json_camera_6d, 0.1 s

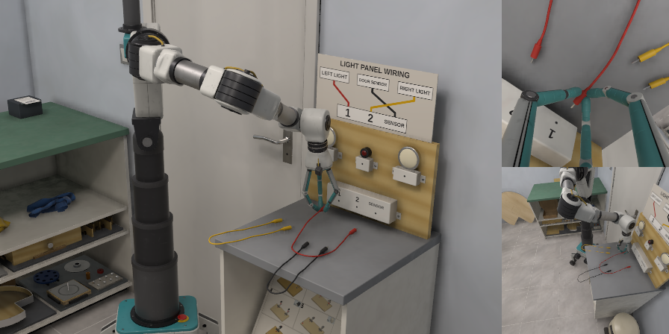R 220 127 2138, 9 89 44, -82 -18 54, 7, tips 0 -14 199, 7 5 198, -6 5 198. Base. Camera 927, 0 -94 -35
{"arm": {"position": [0.220, 0.127, 2.138], "rotation": [-0.561, 0.412, -0.718, -0.823, -0.178, 0.540], "gripper": 0.007, "thumb": [0.000, -0.014, 0.199], "index": [0.007, 0.005, 0.198], "middle": [-0.006, 0.005, 0.198]}, "base": [0.000, 0.000, 0.000]}

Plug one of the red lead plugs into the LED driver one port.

{"arm": {"position": [0.222, 0.127, 2.142], "rotation": [-0.566, 0.415, -0.712, -0.819, -0.183, 0.544], "gripper": 0.000, "thumb": [0.000, 0.003, 0.193], "index": [0.003, -0.005, 0.195], "middle": [-0.003, -0.006, 0.195]}, "base": [0.000, 0.000, 0.000]}
